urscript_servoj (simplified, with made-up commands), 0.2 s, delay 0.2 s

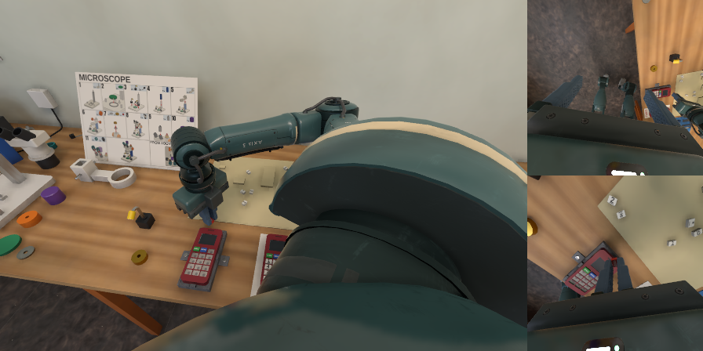R joints 54 65 -64 125 -106 92 59, 359 -266 848, 0 -1 -100, -5 -100 0, 9. L joints 121 24 -98 83 -63 98 -122, 471 96 1120, 0 0 -100, 0 -100 0, 110. Torso joints 353. Base. Head -57 43. Camera 74 -69 1286, 40 -61 -68, -84 -55 0
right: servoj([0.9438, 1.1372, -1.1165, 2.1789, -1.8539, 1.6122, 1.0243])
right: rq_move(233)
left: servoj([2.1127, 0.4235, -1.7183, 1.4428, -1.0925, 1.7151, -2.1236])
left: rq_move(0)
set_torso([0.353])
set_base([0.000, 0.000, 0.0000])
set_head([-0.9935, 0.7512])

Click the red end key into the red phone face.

right: servoj([0.9448, 1.0512, -1.2123, 2.3316, -1.9247, 1.6306, 0.7753])
right: rq_move(239)
left: servoj([2.1139, 0.4227, -1.7176, 1.4413, -1.0918, 1.7162, -2.1240])
set_base([0.000, 0.000, -0.0002])
set_head([-0.9920, 0.7500])
